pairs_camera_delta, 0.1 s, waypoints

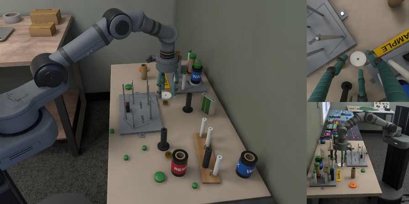R 61 -48 1172, 0 79 62, -29 -59 75, 70. Base. Camera 718, 0 -78 -62

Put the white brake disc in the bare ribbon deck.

position x=+0 y=+7 z=+8 rotation rx=+0.5 ry=+0.3 rz=+0.0 grip=-7 | base forward=+0 left=+0 turn_left=+0.0
